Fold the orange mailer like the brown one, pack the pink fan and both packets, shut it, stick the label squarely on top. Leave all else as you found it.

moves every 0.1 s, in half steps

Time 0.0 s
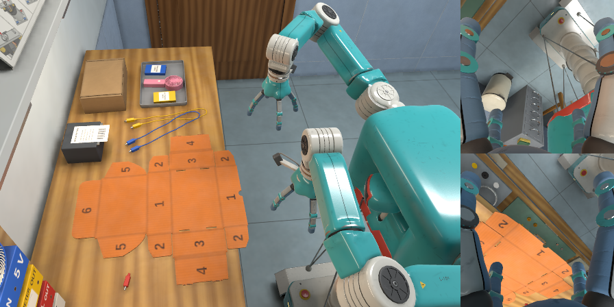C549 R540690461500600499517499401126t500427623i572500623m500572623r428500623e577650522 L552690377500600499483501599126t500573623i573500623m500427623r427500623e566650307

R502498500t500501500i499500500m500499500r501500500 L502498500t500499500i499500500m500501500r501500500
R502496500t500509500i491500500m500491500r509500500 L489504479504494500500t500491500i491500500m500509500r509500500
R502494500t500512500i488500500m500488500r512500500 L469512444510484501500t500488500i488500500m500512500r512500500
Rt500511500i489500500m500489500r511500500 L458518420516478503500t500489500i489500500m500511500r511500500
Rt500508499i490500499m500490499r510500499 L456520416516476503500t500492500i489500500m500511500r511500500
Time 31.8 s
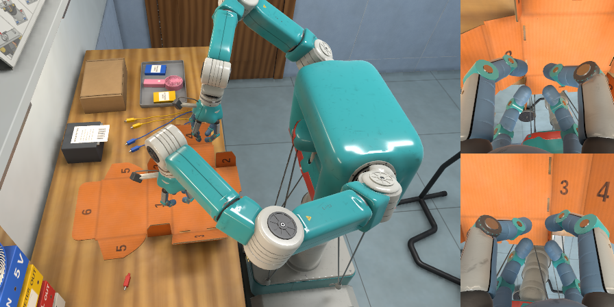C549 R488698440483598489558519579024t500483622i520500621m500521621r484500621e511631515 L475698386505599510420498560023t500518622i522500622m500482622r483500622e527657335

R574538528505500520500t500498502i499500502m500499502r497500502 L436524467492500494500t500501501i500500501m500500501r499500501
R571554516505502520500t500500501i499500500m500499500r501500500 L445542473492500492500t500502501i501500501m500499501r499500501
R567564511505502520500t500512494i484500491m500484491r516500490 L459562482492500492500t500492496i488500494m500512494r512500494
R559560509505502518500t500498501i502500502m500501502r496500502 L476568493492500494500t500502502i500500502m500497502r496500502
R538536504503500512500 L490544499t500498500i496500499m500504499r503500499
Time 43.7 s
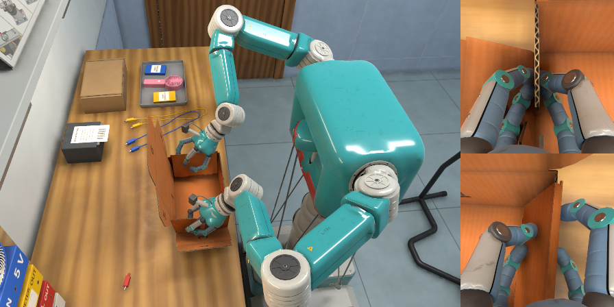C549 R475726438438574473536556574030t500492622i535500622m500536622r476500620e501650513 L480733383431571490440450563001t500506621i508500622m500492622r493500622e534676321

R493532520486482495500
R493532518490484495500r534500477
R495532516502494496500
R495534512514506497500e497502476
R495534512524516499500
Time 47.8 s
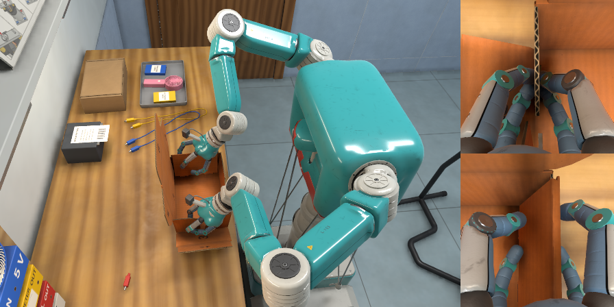C549 R475728439436577491544545578044t500477623i535500623m500534623r469500623e502649503 L481734384436576491436454562000t500506621i508500622m500492622r493500622e534674321

R498512506t500505500r505500500
R498508506t500505500r504500500
R498506506t500505500r504500500
R498504506t500505500r499500500
R498504506t500504498i492500498m500492498r506500498
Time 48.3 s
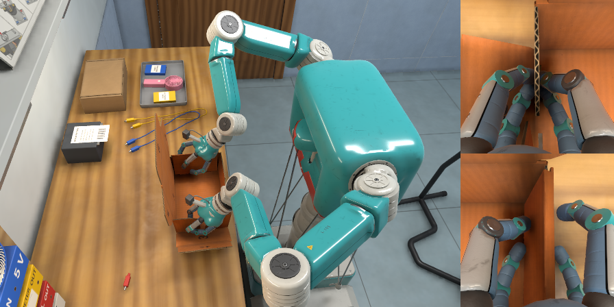C549 R475731440436576491544546578038t500483624i535500623m500534623r473500623e501650504 L481734384436576491436454562000t500506621i508500622m500492622r493500622e534674321

R498504506t500512493i479500493m500479493r518500492
R498502504t500520487i468500486m500468485r530500484
R498500504t500521486i471500485m500471485r528500484
Rt500518489i479500489m500478488r518500490
Rt500515491i480500489m500478488r514500493
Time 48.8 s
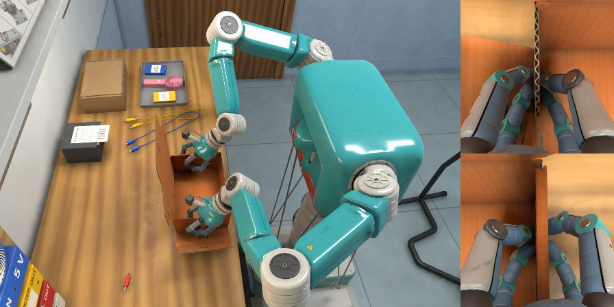C549 R474731441436577492545545577011t500493619i517500618m500517619r491500616e501650504 L481734384436576491436454562000t500506621i508500622m500492622r493500622e534674321

hold
Ri479500488m500478487
R500500502t500513491i483500490m501481489r511500494 Lt500481486i471500476m500528477r529500475
R498506502t500509495i488500494m501486493r506500498 L502514498t500485490i476500482m500523483r525500481
R498514504t500506496i492500496m501490495r502500500 L502512498t500488493i480500486m500519487r521500486
R498518504t500505498i494500498m501493497r499500502 L502510498t500490494i483500489m500515490r517500489
R498524504t500503498i497500499m501496498r497500502 L502506498t500491495i485500491m500513492r515500491
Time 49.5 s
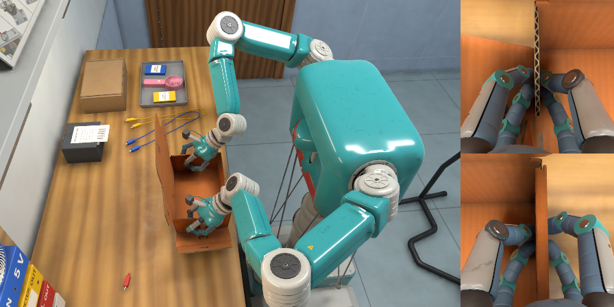C549 R474732441436576492544545577012t500492620i517500619m500517619r491500617e501651504 L481734384437577491436455562001t500507622i508500622m500492622r493500623e534674321

R498526504i499500500m500498500r499500501 Lt500492496i487500492m500511493r513500492
R498526504498496500500t500503498m500499500r499500500 Lt500495497i491500495m500508495r509500495
Rt500502499i500500501m500500501r499500500 L498502498t500498499i497500499m500502499r503500499
R498518504r498500500 L500496498t500501500i501500500m500499500r499500500
R498508504i501500500r498500501 L506486498t500502500i502500500m500498500r498500500
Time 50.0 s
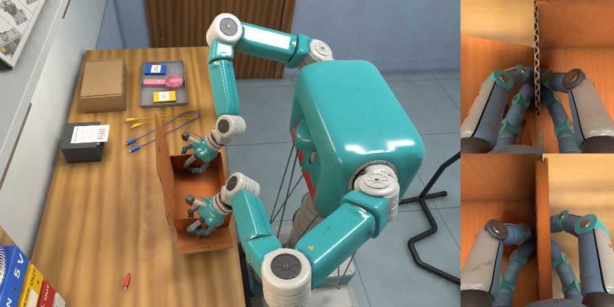C549 R475733441437578493545544578014t500491620i519500620m500519620r489500618e500652504 L482734384437578492436455562004t500508622i509500623m500491622r491500623e534674321

R498498504t500501500m500499500r498500501 L510468499t500503500i503500500m500497500r497500500
R498496502t500504499i498500499m500497499r501500500 L514436501r498500499e510456495
Rt500504499m500498499r501500500 L520410497502502498500t500503500i504500500m500496500r496500500e523440485
Rm500499500 L525404477514506493500t500513500i512500500m500487500r487500500e560440455
Ri499500500 L530408456527514487500t500521500i520500500m500478498r479500500
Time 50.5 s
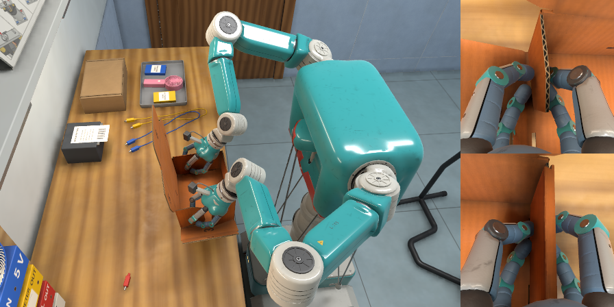C549 R476732440438577489542546578014t500489622i518500620m500517619r484500620e501651505 L485718382439578491434456561021t500515623i515500623m500481623r486500623e538663318

Ri498500500r505500499 L533408444537520482500t500519500
Rt500504499m500497499 L527424441535518482500t500511500m500490500
Rm500496499 L520448431531516484500m500498501
L516476417531514484500
L513502407531512484500
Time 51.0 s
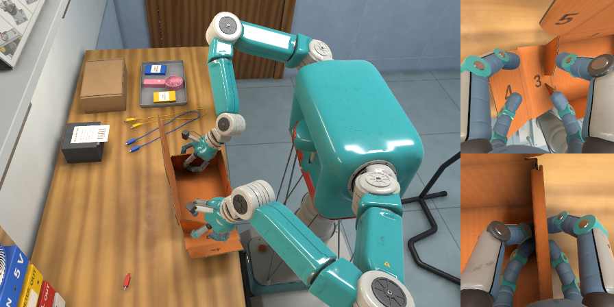C549 R474733441436577490543545578014t500491622i518500620m500518620r489500619e500652505 L492701367451584522436448557054t500533623i532500623m500466623r468500623e570657301

L509522409529512486500
L506544418527514487500
Ri499501500 L505560434527514485500
Ri499502500 L500578464529514484500
Ri499502499 L497582490525512487500
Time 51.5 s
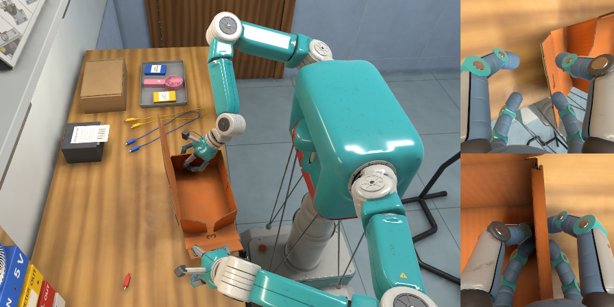C549 R474733441436577491543545578014t500491622i518500621m500518620r489500619e500652505 L494715346469579553434442548053t500533623i532500623m500467623r468500623e579663298

Ri498502499 L498550500516508493500
Ri499502499
Ri499502500
Ri499503500m500496498
Ri499503499 L504500500500498498500
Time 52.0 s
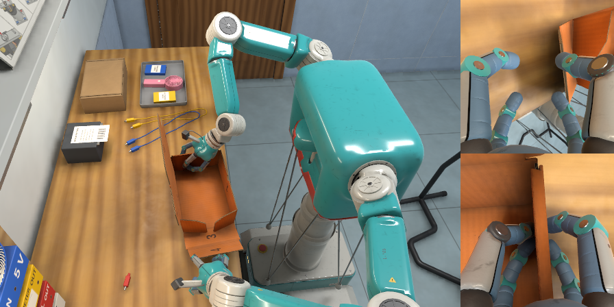C549 R474733441436577491543545578014t500491622i518500620m500518620r489500619e500652505 L493721346473576560434441546053t500533623i532500623m500467623r468500623e577666297

Ri498503499 L522506495508492492500
Ri499503499 L536512494515488487500
Ri499503500 L533514510517492487500
Ri499504500 L521512525514498491500
Ri499504500m500497499 L512500529508500496500
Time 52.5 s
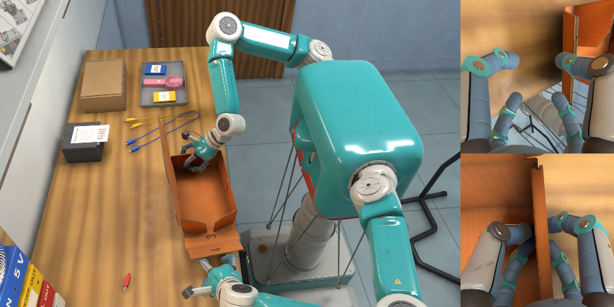C549 R474733441436577491543545578014t500491622i518500620m500518620r489500619e500652505 L500724348476571566426443535053t500533623i532500623m500467623r468500623e581667297

Ri499504499 L505486528
Ri498504499 L499474528494500504500
Ri499505499m500496498 L494470530486500509500
Ri499505500 L490468537481498511500e490476507
Ri499505500 L486468543479496515500t500500501r499500501
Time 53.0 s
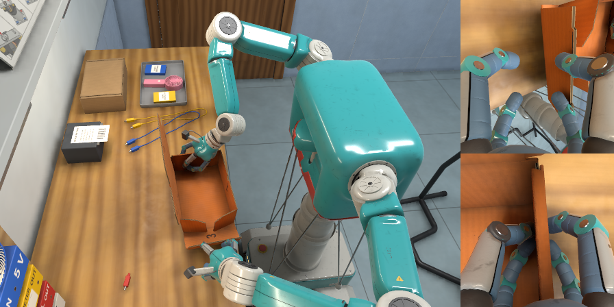C549 R474733441436577491543545578013t500491622i518500620m500518620r489500619e500652506 L499719356473575560428442539052t500532622i532500623m500467623r468500623e580663297

Ri499505500m500496499 L483464551479496519500
Ri498505500 L479464559481498519500
Rt500503498i498505499 L475468563485498521500r499500500
Ri498505499 L475478565487496521500
Ri498505499 L475490565485494521500r496500500
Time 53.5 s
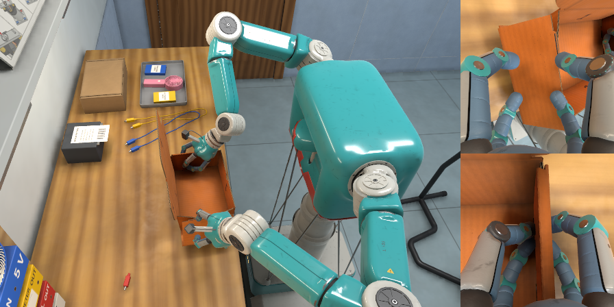C549 R474733442436577490543546578013t500491622i518500620m500518620r489500619e500652506 L493711372456577546438437547053t500533623i532500623m500467623r470500623e571660300

Ri498505499m500496498 L475498565483494521500
Rt500503499i498505499 L475508561481492519500r498500500
Ri498505499 L479516551479488517500m500503500
Ri498505499m500497499 L486518537477486513500r501500500
Ri499505500 L493520522476484509500
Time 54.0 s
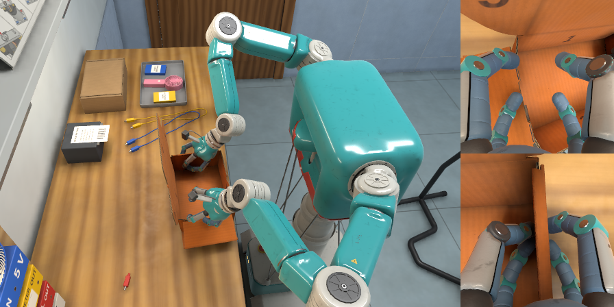C549 R474733442436577491544545578014t500491622i518500620m500518620r489500619e500652505 L487713385441576529445437554053t500533623i532500623m500467623r467500623e552663308

Ri499505500m500496499 L497524516476484507500
Ri499505499m500495498 L499528514476484505500e442506543
Ri498505499 L501534510478482501500m500491503
Ri498505499m500496499 L500542508482484499500m500486505
Ri498505499m500496498 L500550506484486497500m500480507
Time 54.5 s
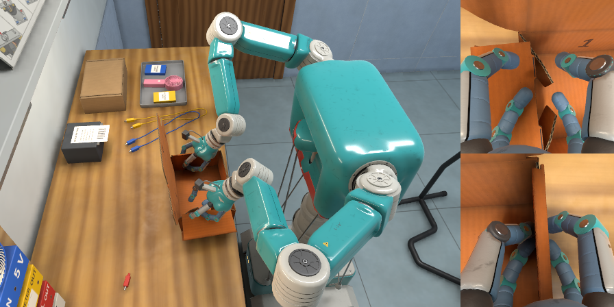C549 R474733442436576491544545578014t500490622i518500620m500518620r489500620e500652505 L487718389434575500439446558034t500533623i532500623m500485615r467500623e537664319

Ri498505499 L500556506486486495500t500494499i495500500m500488509r504500500
R496500500500500500500i498505499 L496498502504504500500t500499500i499500500m500477510r501500500
R496500500i498505499 L494496500504504500500m500469512
Ri499505500 Lt500502500m500468508
Ri499505500 L500512498500496500500m500470506
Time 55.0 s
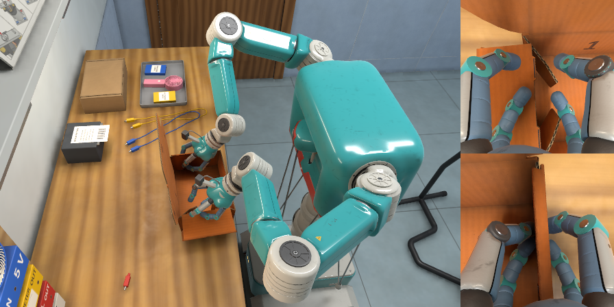C549 R474733442436576492544545578014t500490622i518500620m500518620r489500620e500652505 L486717389434575493437450560037t500531623i531500623m500481620r469500623e535664322

Ri499505500m500495498 Lm500468506
Ri499505499 L502514496504502496500t500501500i502500500m500465505r499500500
Ri499505499 L500504498514508491500m500463504
Ri499505499 L500496494525514487500i501500500m500462503
Ri499505500 L509500478529518486500m500463502
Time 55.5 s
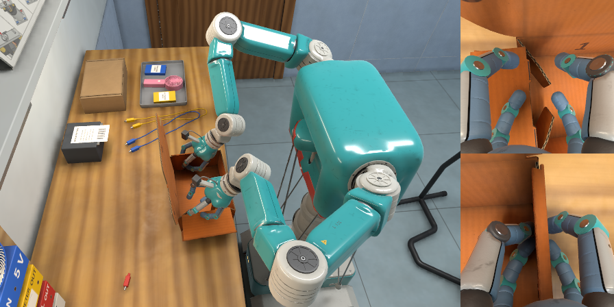C549 R474733442436577492544545578013t500490622i518500620m500518620r489500620e500652505 L486716390435576501439447558046t500532623i533500623m500473622r468500623e539663318

Ri499505500 L516510461531518486500m500466501
Ri499505500 L521516451531518484500
Ri499505500 L523516449533518486500
Ri499505500 L521506451533516488500m500493499
Ri499505500 L522504455531514488500m500503500
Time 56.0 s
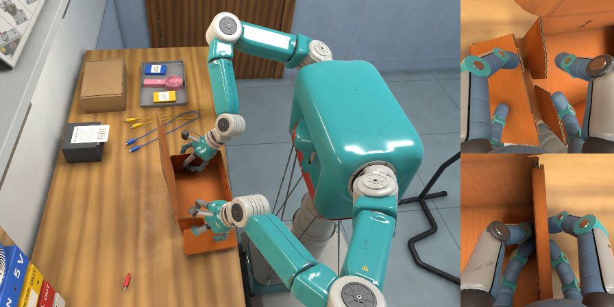C549 R474733442436577492544545578014t500490622i518500620m500518620r489500620e500652505 L490718380449579534441439552079t500532623i533500623m500440624r468500623e562664302

Ri499505499 L518508463534512490500m500511501
Ri499505499 L515516471534512490500m500516501
Ri499505499 L511520481532512490500m500518500
Ri499505500 L510520491532510490500m500518499
Ri499505500 L506518502532508492500m500517498
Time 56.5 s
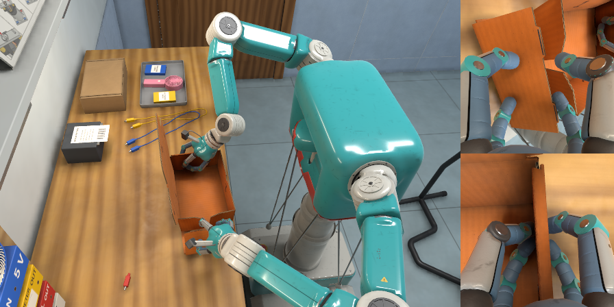C549 R474733442436576492544545578014t500490622i518500620m500518620r489500620e500652505 L495722372463567564439430538063t500532623i533500623m500456624r467500623e573668298

Ri499505500m500497499 L504516508532508492500m500516498
Ri499505500 L503514514532508492500m500517498e492538498
Ri499505500 L501510518528508493500m500518498
Ri498505499 L501504518518504497500m500519498r504500499
Ri498505499 L501500518m500521498r507500499
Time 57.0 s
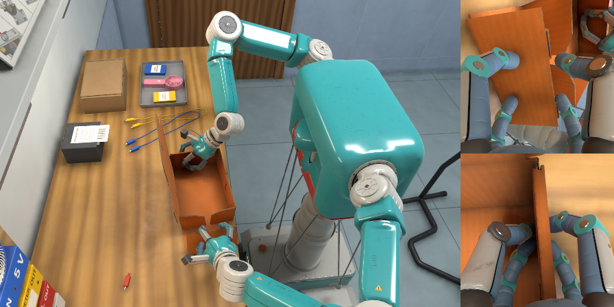C549 R473733443436577492544545578014t500491622i518500620m500519620r489500620e500651506 L496725372472554579436428526060t500532623i533500623m500459623r462500624e573676297

Ri498505499m501495498 Lm500522498r508500498
Ri498505500m501495498 Lm500524498r510500498
Ri498505500m501495498 L503498514m500525497
Ri498505499m501495498 L506490498m500527497r512500497
Rt500502499i498505499m501495498 L509478480504500500500m500527496r512500497
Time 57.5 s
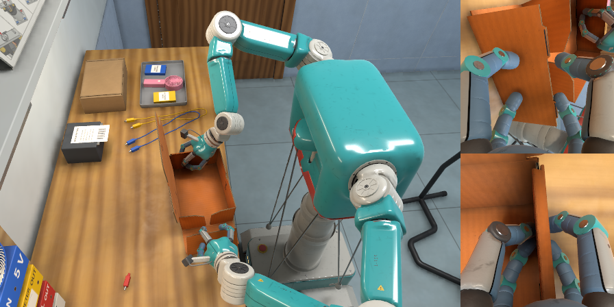C549 R473733443436577491543545578014t500491622i518500620m500519620r489500620e500651506 L497723370472554580436428526048t500532623i533500623m500471623r466500623e574675297

Ri498505499m501495498 L510462463500500500500m500521495r510500497
Ri499505500m501495498 L512450455498500500500r507500498
Ri499505500m501494498 L512444453498498500500m500499500r501500500
Ri499505500m501494498 L510448457498498500500m500486503r495500501
Ri498505499m501495498 L507468474498500500500m500483504r494500502
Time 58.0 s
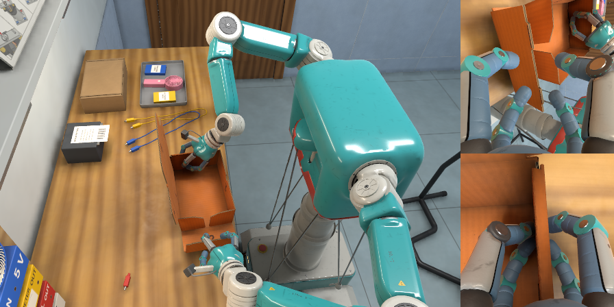C549 R474733442436577492544545578014t500491622i518500620m500518620r489500620e500651505 L499712359471555578435429526037t500532623i533500623m500482620r473500622e582667296

Ri498505499m501496498 Lm500486503
Ri498505499m501495498 Lm500492501r497500501
Ri499505500m501495498
Ri499505500m501495498 Lm500498500
Ri499505500m501495498
Ri498505499m501495498 L500500500
Ri498505499m501495498
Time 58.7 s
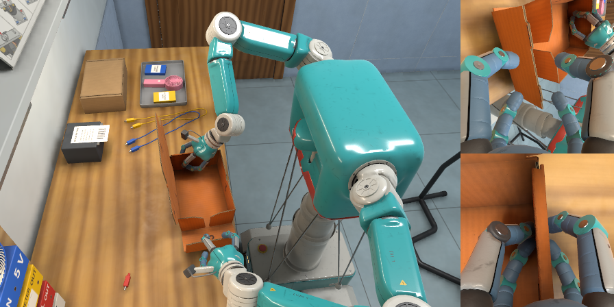C549 R474733442436577492544545578014t500491622i518500620m500518620r489500620e500651505 L499711358472555578435429527051t500532623i533500623m500468623r468500623e583667296

Ri498505499m501495498
Ri499505500m501495498
Ri499505500m501495498
Ri499505500m501495498
Ri498505499m501495498 L502506496496500498500
Ri498505499m501495498 L502516492488498495500
Ri498505499m501495498 L501522488484496493500
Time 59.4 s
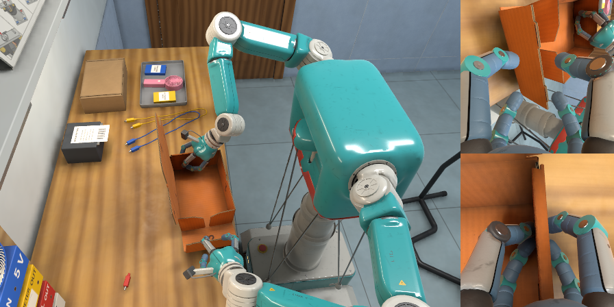C549 R474733442436577492544545578014t500491622i518500620m500518620r489500620e500651505 L499713357472559576434431530051t500532623i533500623m500468623r468500623e582667296

Ri499505499m501495498 L501524488482496493500
Ri499505500 L502536494478496491500
Ri499505500m501495498 L500554504471496489500
Ri499505500m501495498 L495560514467496488500
Ri498505499m501495498 L491554524467494488500
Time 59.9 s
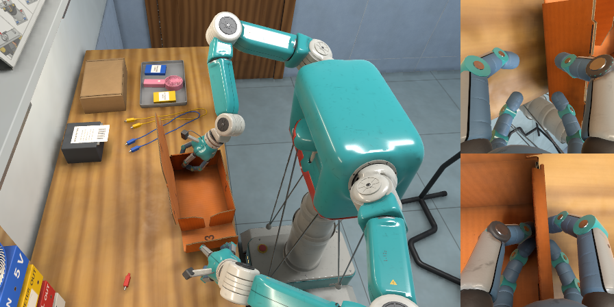C549 R474733442436577492544545578014t500490622i518500620m500518620r489500620e500651505 L499726356476578558427446542051t500532623i533500623m500468623r468500623e576668297

Ri498505499m501495498 L491530528478496493500
Ri498505499m501495498 L493500526496498498500
Ri499505500 L495480524512502503500
Ri499505500m501495498 L495472526520502505500
Ri499505500m501495498 L494468530518502507500
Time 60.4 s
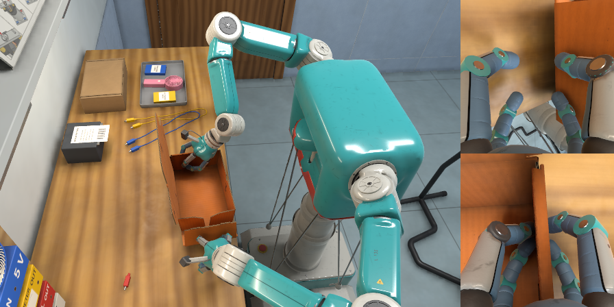C549 R474733442436577492544545578014t500490622i518500620m500518620r489500620e500651505 L496727364476579557425448541051t500532623i533500623m500468623r468500623e571670298

Ri498505499m501495498 L490466537515504509500
Ri498505499m501495498 L488468541509502514500e488496505
Ri498505499m501495498 L486468545501500516500r499500500e484488507
Ri499505499m501495498 L484470547491498516500
Ri499505499m501495498 L483476549481496517500
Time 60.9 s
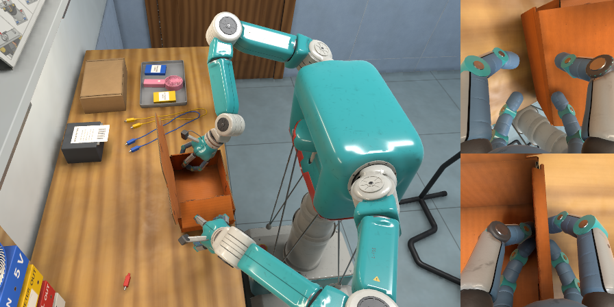C549 R474733442436577492544545578014t500490622i518500620m500518620r489500620e500652505 L493719375468573560433438540051t500532623i533500623m500468623r468500623e567668300

Ri499505500 L483482551475494517500
Ri499505500m501495498 L483488551473492517500
Ri499505500m501495498 L484496545471490516500
Ri498505499m501495498 L486504539469488514500r498500501
Ri498505499m501495498 L489504525477488511500
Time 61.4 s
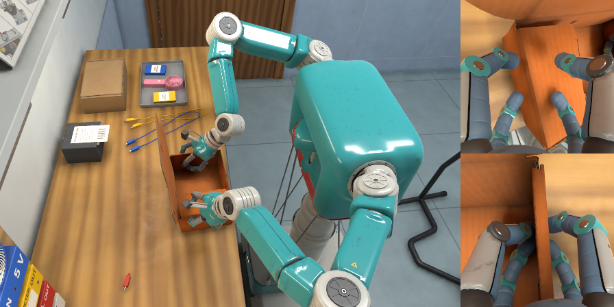C549 R474733442436577492544545578014t500490622i518500620m500518620r489500620e500652505 L488717387452580536439440552051t500532623i533500623m500468623r468500622e552665307

Ri498505499
Ri499505500m501494498 L500500500498498502500r498500501
Ri499505500m501495498
Ri499505500m501495498
Ri498505499m501495498
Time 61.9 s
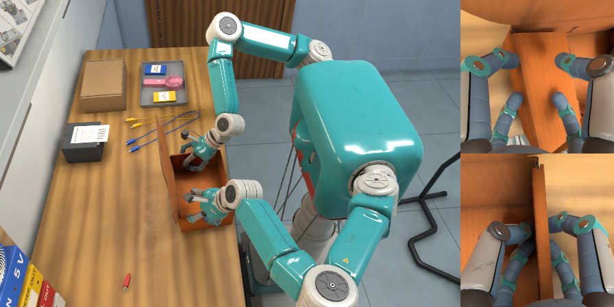C549 R474733442436577492544545578014t500490622i518500620m500518620r489500620e500652505 L487717388449580531439441553051t500532623i533500623m500468623r467500623e550665309

Ri498505499m501495498 L500504502492496502500
Ri498505499m501495498 L500512506478490509500e467496524
Ri499505499 L499520510471486512500
Ri499505500 L496524508469482512500
Ri499505500 L496526506468480510500
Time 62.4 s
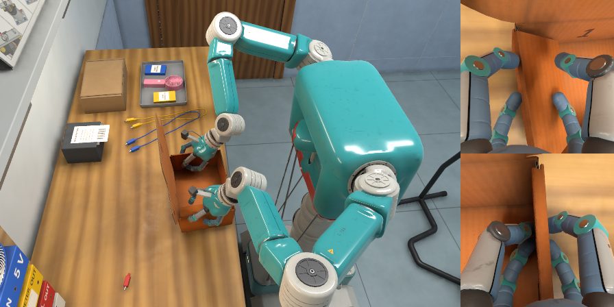C549 R474733442436577492544545578014t500490622i518500620m500518620r489500620e500652505 L486721389442580513438446557052t500532623i533500623m500467623r466500624e540666316

Ri499505500 L498524508470480510500
Ri498505499 L500522506476482507500t500495500r506500500
Ri498505499 L500520502484488503500i499500500
Ri499505499 L500520498492494500500t500495500i499500500r506500499
Ri499505500 L500518496t500495500r506500499
